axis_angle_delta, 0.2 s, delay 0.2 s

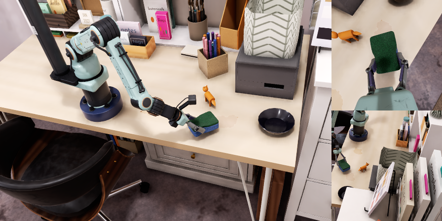R 15 -430 796, 52 -39 -76, -60 -80 0, 50. Camera -617 -797 1584, 57 44 -69, 49 -86 -15

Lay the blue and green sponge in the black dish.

position: -0.1 0.9 0.1; rotation: 0.04 -0.01 1.00 2.0; gripper: 4.8
